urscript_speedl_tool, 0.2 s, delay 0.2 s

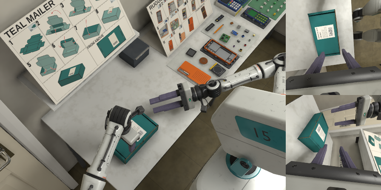R 48 1134 560, -95 23 -20, -27 -93 23, 50. L -75 1140 397, 0 100 0, 74 0 -67, 70. Base. Camera 2100, 0 88 48, 100 0 0

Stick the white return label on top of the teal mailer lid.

speedl(in_tool([-0.065, -0.010, -0.056, 0.46, -0.34, -0.23]), a=5) # right
rq_move(115) # right
speedl(in_tool([-0.106, 0.002, -0.022, 0.00, 0.00, 0.00]), a=5) # left
rq_move(116) # left
set_base([0.000, 0.000, 0.00])
